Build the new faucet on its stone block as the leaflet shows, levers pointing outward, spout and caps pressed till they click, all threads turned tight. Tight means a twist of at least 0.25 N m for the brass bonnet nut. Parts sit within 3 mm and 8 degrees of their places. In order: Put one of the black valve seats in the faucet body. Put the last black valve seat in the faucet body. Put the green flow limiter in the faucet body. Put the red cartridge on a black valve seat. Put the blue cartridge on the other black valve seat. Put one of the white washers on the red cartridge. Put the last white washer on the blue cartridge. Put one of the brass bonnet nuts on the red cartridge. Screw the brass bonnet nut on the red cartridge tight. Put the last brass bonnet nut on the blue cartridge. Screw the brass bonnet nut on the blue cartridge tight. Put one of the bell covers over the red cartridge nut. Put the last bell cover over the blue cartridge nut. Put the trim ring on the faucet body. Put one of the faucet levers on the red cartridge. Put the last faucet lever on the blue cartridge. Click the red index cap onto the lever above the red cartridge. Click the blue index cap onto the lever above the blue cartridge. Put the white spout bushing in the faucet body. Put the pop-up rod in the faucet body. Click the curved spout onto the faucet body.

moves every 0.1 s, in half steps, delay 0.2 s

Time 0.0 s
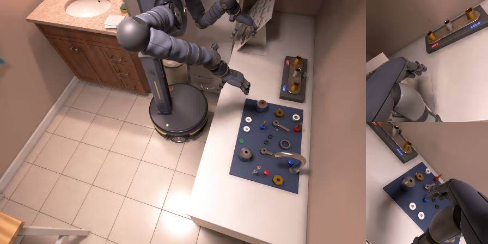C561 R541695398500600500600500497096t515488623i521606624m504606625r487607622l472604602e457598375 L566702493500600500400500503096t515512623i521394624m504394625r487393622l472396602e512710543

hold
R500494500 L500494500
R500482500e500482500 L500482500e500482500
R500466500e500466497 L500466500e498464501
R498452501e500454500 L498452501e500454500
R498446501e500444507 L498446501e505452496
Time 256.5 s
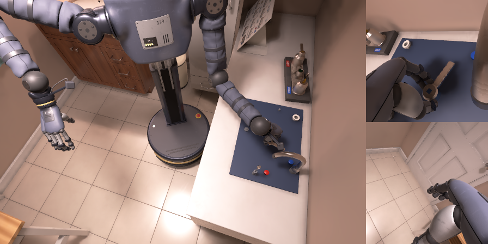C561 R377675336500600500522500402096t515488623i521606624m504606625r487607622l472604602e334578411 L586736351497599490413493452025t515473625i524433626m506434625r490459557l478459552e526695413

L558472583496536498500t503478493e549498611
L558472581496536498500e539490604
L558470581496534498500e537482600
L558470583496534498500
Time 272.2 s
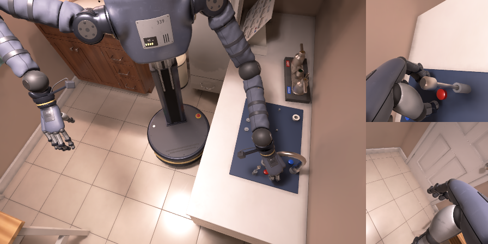C561 R377675336500600500522500402096t515488623i521606624m504606625r487607622l472604602e334578411 L578741315518597514459495591033t515477625i524429625m506429626r490459566l479461560e559681411

L500528500
L500522500500498500500
L500516500
L500508500
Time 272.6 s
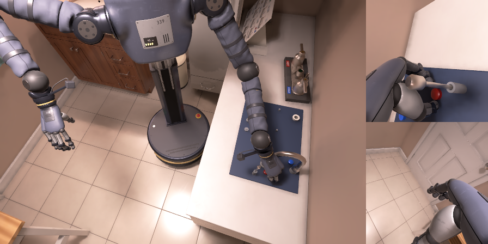C561 R377675336500600500522500402096t515488623i521606624m504606625r487607622l472604602e334578411 L578747315518597514458495590033t515477625i524429625m506429626r490459566l479461560e557682410

hold
L500502502t500497500i500502500m500502500
Lt500496500i500501500
Lt500492499i500504500m500504499r500500499l500500499
Lt501488497i499507499m500506498r500500497l501500497
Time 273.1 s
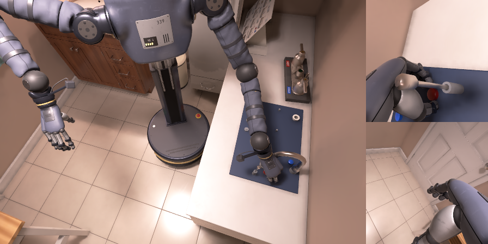C561 R377675336500600500522500402096t515488623i521606624m504606625r487607622l472604602e334578411 L578749315518597514457495590032t515477625i524429625m506430626r490459566l479461560e556682409

Lt501486496i499509498m500507497
Lt501489497i499507498m500506498r500500497l501499497
Lt500497500i500503500m500502500r500500497l501500498
L502500496498496502500t500502501i500501500m500500501l500500498
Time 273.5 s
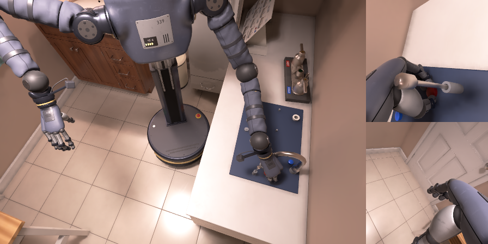C561 R377675336500600500522500402096t515488623i521606624m504606625r487607622l472604602e334578411 L578749315518597514457495590015t516465622i523435625m506436624r490459563l479461557e556682409

L504500492496490504500t500501501i500502500m500501501r500500497l500500498
L505502488494486506500t500498500m500502500r500499498
L505502488494484506500l500499499
L505502488494484508500t500498500m500501500r499499499l500499499
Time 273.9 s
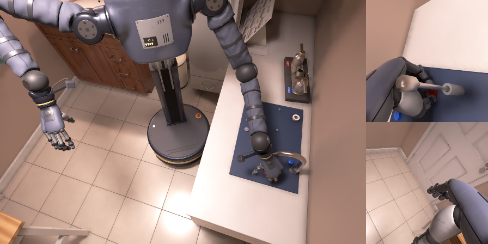C561 R377675336500600500522500402096t515488623i521606624m504606625r487607622l472604602e334578411 L578749315516598513454495589015t515466623i523437625m507437624r490460560l479460555e556682408

L503504486494486508500t501500500
L503504486494486506500t501501500i500499500m500499500r500500501l500500501
L503504488494484506500t501501500r500500502
L505504488494484506500m500498501r500500503l501501502
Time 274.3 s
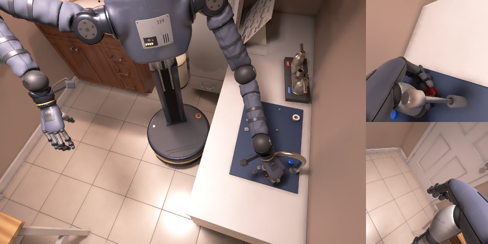C561 R377675336500600500522500402096t515488623i521606624m504606625r487607622l472604602e334578411 L579749312510599510444497583014t514466624i523437625m506438624r490459559l478459553e554682406

L505504488492486506500t501504501i501498501m500497501r500501505l501501504
L503504486492486506500t502503501r500501505l500501504
L503506488494486504500t503503501r500501503l500501504
L500506492496492502500r500500502l500500502
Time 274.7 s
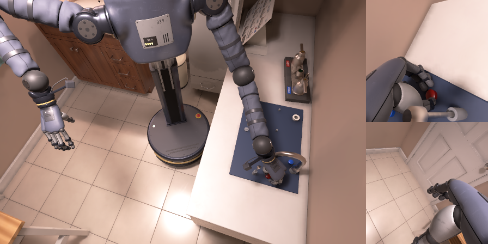C561 R377675336500600500522500402096t515488623i521606624m504606625r487607622l472604602e334578411 L580749310504600506436498576019t513470624i523436625m507436625r490459562l479460556e552682403

Lt506499500
Lt507498500
L500502498500500500500t507497500
Lt506497500
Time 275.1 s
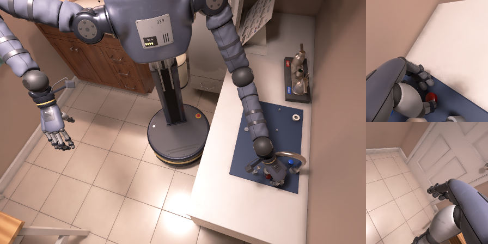C561 R377675336500600500522500402096t515488623i521606624m504606625r487607622l472604602e334578411 L580749308502600504431499572025t511475625i524435626m507434625r490460566l479461560e551682402

Lt505496500
hold
Lt499499500
Lt497501500
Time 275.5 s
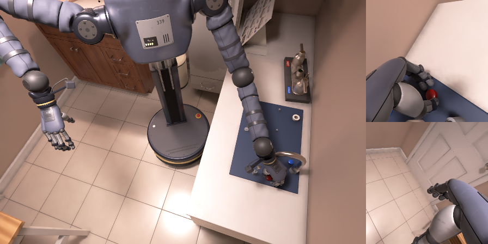C561 R377675336500600500522500402096t515488623i521606624m504606625r487607622l472604602e334578411 L580749308502600504431499572023t518472625i524435626m507434625r490460566l479461560e551682402

Lt496501500
L502500502500494500500t497504500i500496500m500497500
L502500504498484498500
L502500504498480498500
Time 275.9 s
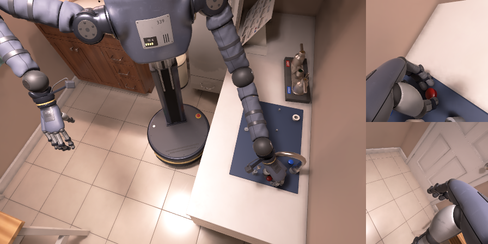C561 R377675336500600500522500402096t515488623i521606624m504606625r487607622l472604602e334578411 L580749308502600504431499572022t517471625i524435626m507434625r490460566l479461560e551682402

L500504502
L500504500t500501500
L500504500
hold
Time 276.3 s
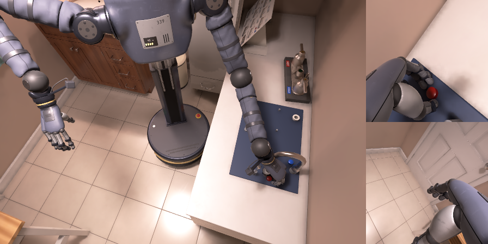C561 R377675336500600500522500402096t515488623i521606624m504606625r487607622l472604602e334578411 L581749309503600503424500565029t515475625i524431626m507431625r490460566l479461560e549682401

Lt500494500i500506500m500505500
hold
Lt500494500i499507500m500505500
Lt500495500i499507500m500505500
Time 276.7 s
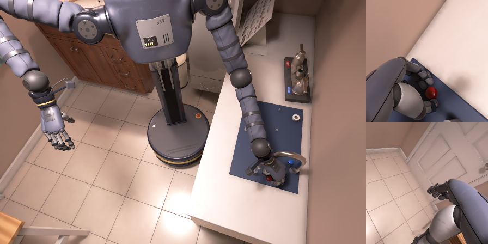C561 R377675336500600500522500402096t515488623i521606624m504606625r487607622l472604602e334578411 L581750309503600503424500565024t515473625i524433626m507434625r490460566l479461560e549682401

Lt500499500i500507500m500506500
Lt500497499i500504499m500502499
Lt501490497i499505498m499503498r500500498l500500499
Lt502483495i498505497m499504497r500500497l501500497
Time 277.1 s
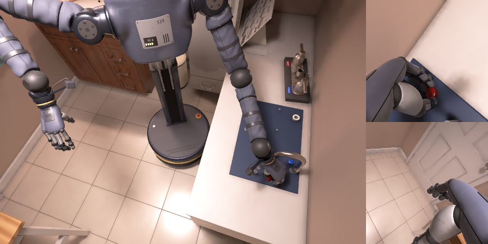C561 R377675336500600500522500402096t515488623i521606624m504606625r487607622l472604602e334578411 L581749308503600503424500565017t515471625i524438627m507438626r490460566l479461560e549682401

Lt502483494i498507497m500506497
Lt501484495i499508497m500507497r500500497l501499497
Lr500500497
Lt501486496l500500498
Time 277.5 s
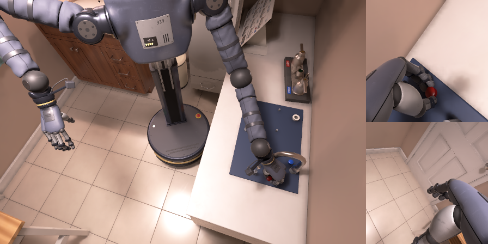C561 R377675336500600500522500402096t515488623i521606624m504606625r487607622l472604602e334578411 L580750309503600503424500565015t515468624i524438626m506438625r490460563l479461557e549682401

Lr500500497l500500498
L500494498
L500480494r500499497l500499498
L501458488
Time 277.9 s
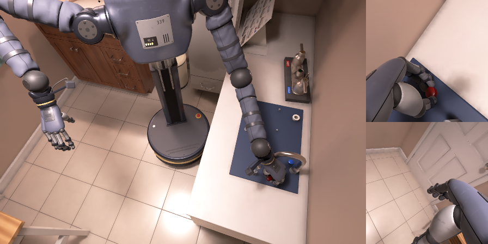C561 R377675336500600500522500402096t515488623i521606624m504606625r487607622l472604602e334578411 L580750309503600503424500565015t515468624i525438625m506438625r490460560l479460554e549682401

L499436484i498508498r500499498l500499498
L499418480
L499404476
L499396474r499499499l500499499
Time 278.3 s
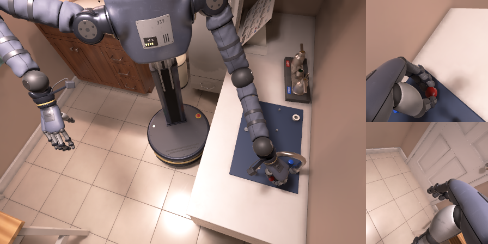C561 R377675336500600500522500402096t515488623i521606624m504606625r487607622l472604602e334578411 L580739306503600503424500565015t515468624i524438626m506438625r490459557l478459552e550681401

L501394474
L503394480
L504394490e521470479
L512400509
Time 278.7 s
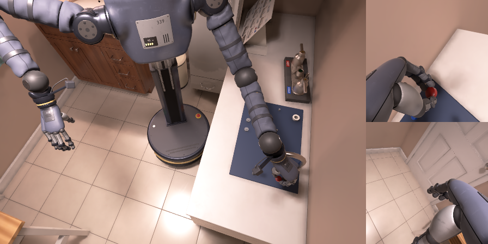C561 R377675336500600500522500402096t515488623i521606624m504606625r487607622l472604602e334578411 L580717301503600503424500565015t515468624i524438626m506438625r490458556l478458551e553677396

L522410535
L531426560500494500500
L536450580500482502500
L537472594502478502500
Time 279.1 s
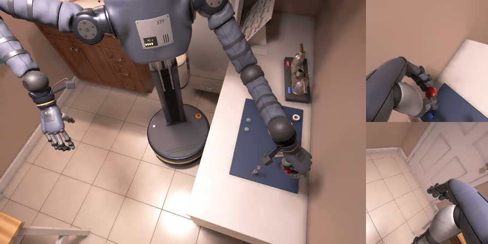C561 R377675336500600500522500402096t515488623i521606624m504606625r487607622l472604602e334578411 L584696305503600503423501564015t515468624i524438626m506438625r490458556l478458551e558673395

L539488600502480500500
L539494600502484500500
L539498600500486500500
L539500602500486500500e526510583
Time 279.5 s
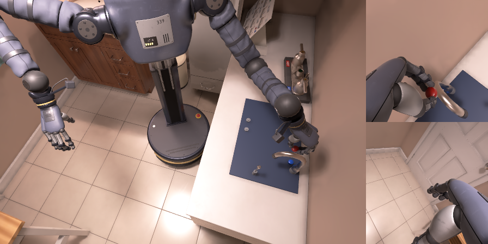C561 R377675336500600500522500402096t515488623i521606624m504606625r487607622l472604602e334578411 L592690325502600503415500553015t515468624i524438626m506438625r490458556l478458551e564676407

L539500602502486500500e524504583
L539498600502486500500
L539498600502486500500
L539496600500486500500
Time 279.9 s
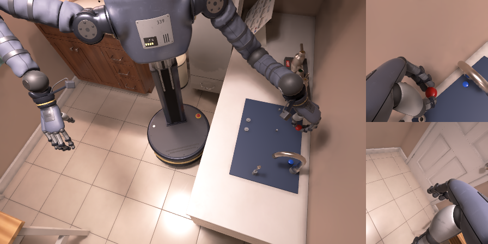C561 R377675336500600500522500402096t515488623i521606624m504606625r487607622l472604602e334578411 L600690346502600503410500544015t515468624i524438626m506438625r490458556l478458551e570678425

L539496600500486500500
L539498600502486500500
L537498600502486500500
L537496600502486500500
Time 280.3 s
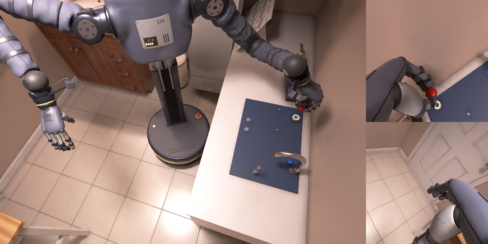C561 R377675336500600500522500402096t515488623i521606624m504606625r487607622l472604602e334578411 L609689368502600503406500534015t515468624i524438626m506438625r490458556l478458551e571678443

L537498600502486500500
L539498600500486500500
L539498600500486500500
L537498600502486500500
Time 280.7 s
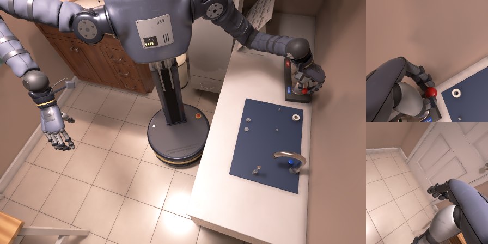C561 R377675336500600500522500402096t515488623i521606624m504606625r487607622l472604602e334578411 L617689390501600504403500524015t515468624i524438626m506438625r490458556l478458551e567679458

L537496598502486500500e478496549
L539496600502484500500e478494547
L539498600502486500500e476496541
L539498600500486500500e476496537
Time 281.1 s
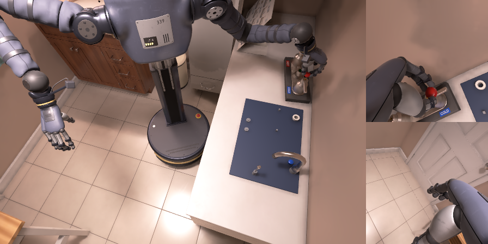C561 R377675336500600500522500402096t515488623i521606624m504606625r487607622l472604602e334578411 L625688411500600504401500514015t515468624i524438626m506438625r490458556l478458551e561679470

L537498600500486500500
L537496600502486498500
L537498600502486498500
L539496600500486500500
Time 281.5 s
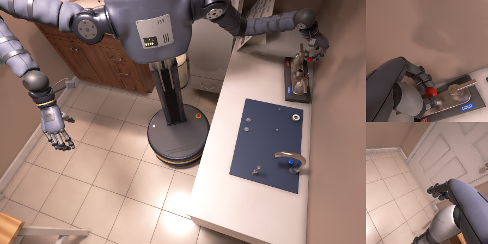C561 R377675336500600500522500402096t515488623i521606624m504606625r487607622l472604602e334578411 L634687433500600504400500504015t515468624i524438626m506438625r490458556l478458551e557678478

L539498600500486500500
L537500596502484498500
L535508594502478500500
L532518584500478500500e499490514
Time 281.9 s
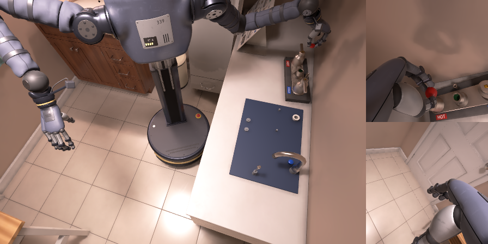C561 R377675336500600500522500402096t515488623i521606624m504606625r487607622l472604602e334578411 L642687455499600504400500493015t515468624i524438626m506438625r490458556l478458551e554676483

L526532571
L523546559
L518560547
L512570533
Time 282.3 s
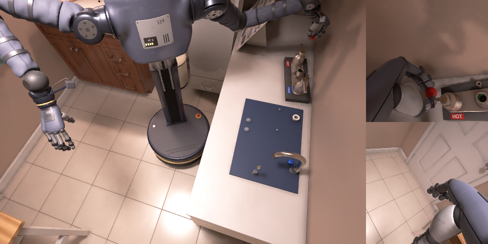C561 R377675336500600500522500402096t515488623i521606624m504606625r487607622l472604602e334578411 L648692472499600504402499482015t515468624i524438626m506438625r490458556l478458551e554674486

L507576518
L504570510
L500556504
L500534500t502485496i498509497r500499499
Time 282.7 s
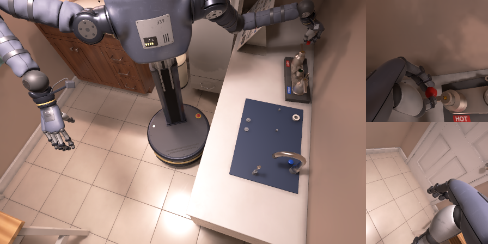C561 R377675336500600500522500402096t515488623i521606624m504606625r487607622l472604602e334578411 L651707478499600504402499482015t515468624i524438626m506438625r490458556l478458551e551676485

L500514500
hold
L500500500
hold
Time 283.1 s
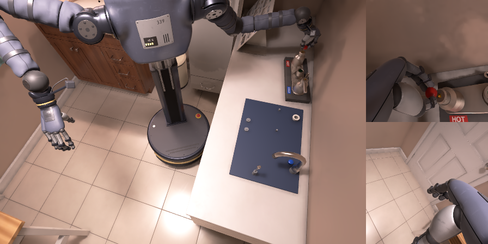C561 R377675336500600500522500402096t515488623i521606624m504606625r487607622l472604602e334578411 L651713479499600504402500482015t515468625i524438626m506438625r490457556l478458551e549678483

L498504500
L498514500
L498520498
L498520498
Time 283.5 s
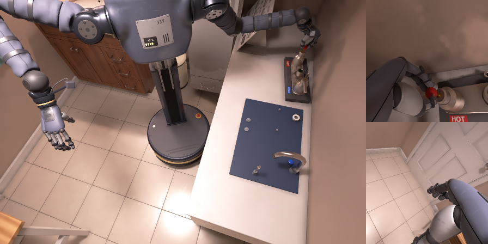C561 R377675336500600500522500402096t515488623i521606624m504606625r487607622l472604602e334578411 L651714479499600504402500482015t515468625i524439626m506438625r490457556l478458551e549679483

L498516500
L500514500
L500510500
L500508500
